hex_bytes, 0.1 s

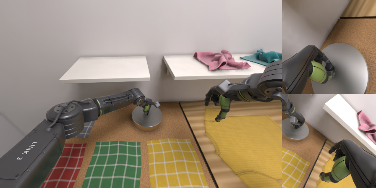R 266 319 308, 0 100 1, -5 -1 100, 42, tips 15 7 124, 15 86 126, 6 44 74, -10 40 66, -22 40 59. L 38 552 512, 0 100 -3, -46 -3 -89, 5, tips 15 -32 124, 16 -58 124, 7 -45 62, -10 -43 56, -22 -42 51. Base. Head -3 38. Camera 1421, 0 62 79, 100 0 0

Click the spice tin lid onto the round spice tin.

8008008008008008008F58008008008008008008008008008008008008008008007FC7F7807800800800FFF800800800800800800800800800800800800800800800800800800800800
